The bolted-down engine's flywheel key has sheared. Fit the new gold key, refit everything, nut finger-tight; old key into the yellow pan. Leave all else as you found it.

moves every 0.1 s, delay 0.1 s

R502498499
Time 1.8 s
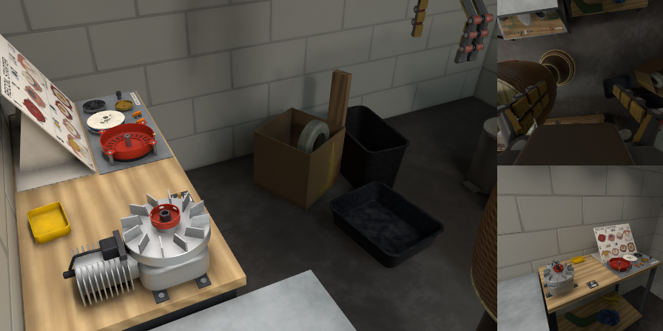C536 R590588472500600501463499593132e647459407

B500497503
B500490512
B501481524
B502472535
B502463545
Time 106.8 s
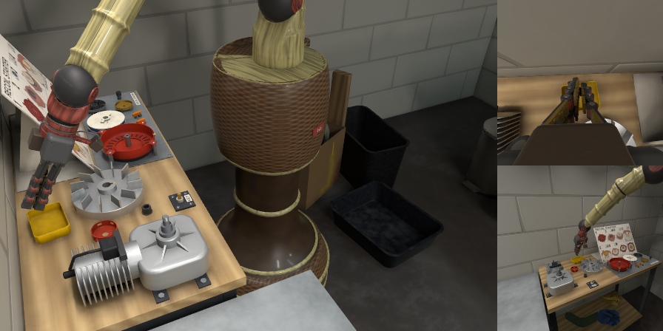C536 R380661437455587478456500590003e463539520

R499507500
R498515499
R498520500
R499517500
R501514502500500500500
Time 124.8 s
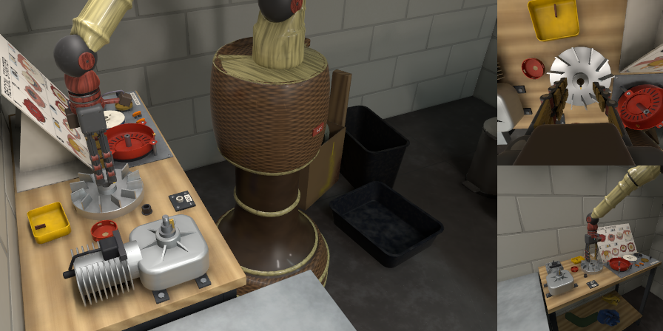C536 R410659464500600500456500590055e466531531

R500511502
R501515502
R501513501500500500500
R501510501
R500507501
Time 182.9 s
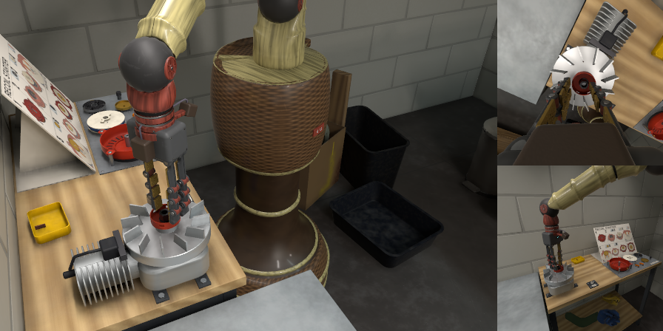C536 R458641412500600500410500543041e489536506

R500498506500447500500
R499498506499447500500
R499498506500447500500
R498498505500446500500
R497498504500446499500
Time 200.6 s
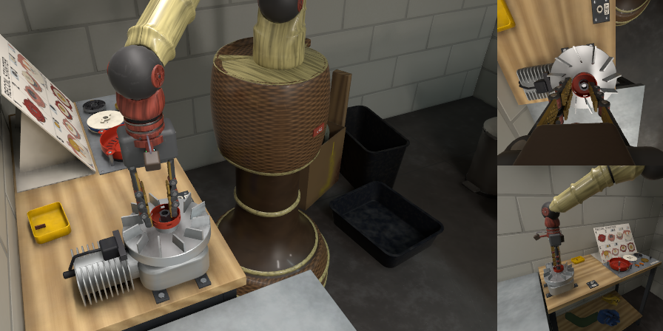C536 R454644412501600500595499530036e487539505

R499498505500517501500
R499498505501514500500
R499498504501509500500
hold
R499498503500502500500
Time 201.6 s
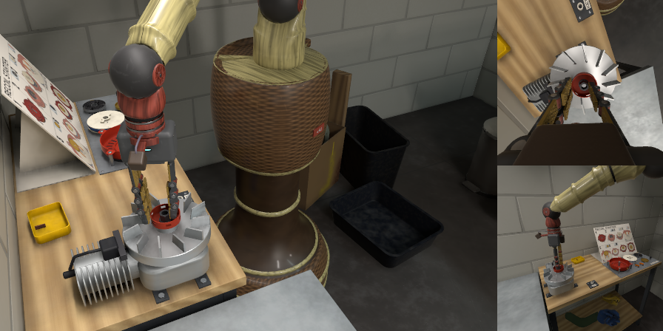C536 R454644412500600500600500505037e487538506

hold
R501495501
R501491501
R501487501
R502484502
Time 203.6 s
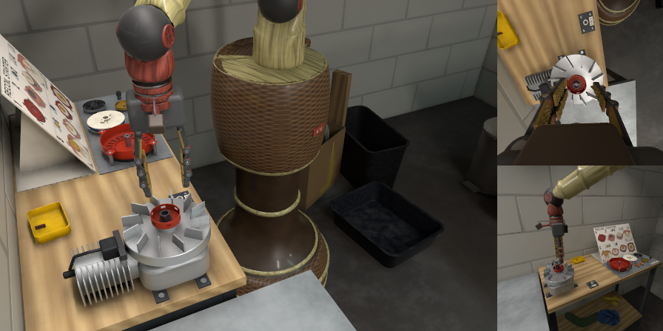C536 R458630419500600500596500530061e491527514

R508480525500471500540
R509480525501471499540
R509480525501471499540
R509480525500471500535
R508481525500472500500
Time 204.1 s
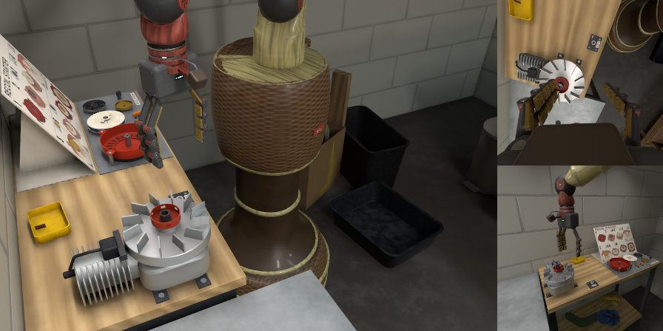C536 R463620432500600499565500576105e495516526

R508481524501474500500
R506485518501480499500
R504490512501486499500
R501495507501493500500
hold
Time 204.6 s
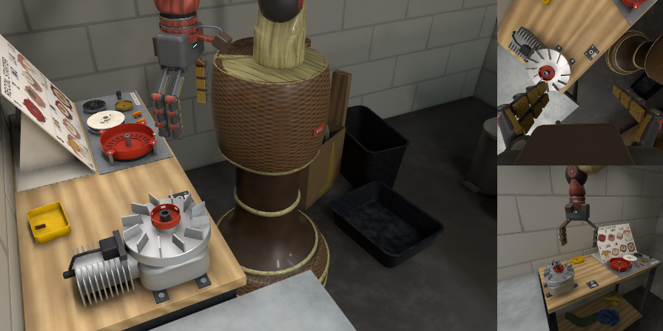C536 R467612442500600499528501596132e499508536

hold
R500498502
hold
hold
hold
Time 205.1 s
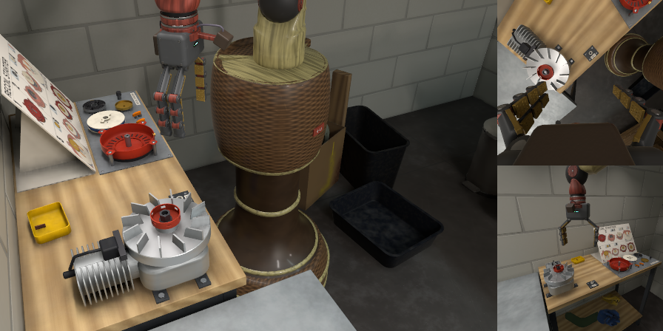C536 R467612443500600500526500596132e499508537

hold
hold
hold
hold
hold
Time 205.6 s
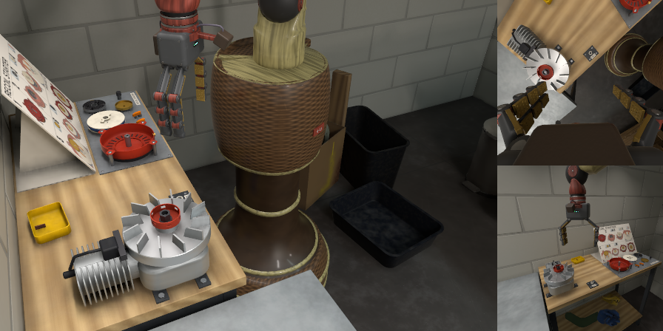C536 R467612443500600500527500596132e499508537

done
